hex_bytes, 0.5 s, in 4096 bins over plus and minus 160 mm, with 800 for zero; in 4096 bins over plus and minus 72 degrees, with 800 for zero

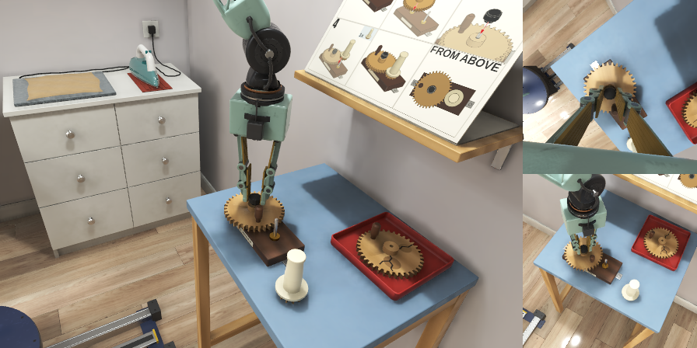R 18 503 716, 0 100 0, 98 0 -21, 29. Camera 594, 3 53 85, 100 -6 0

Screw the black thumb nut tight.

8038018047FF802CF4E1F
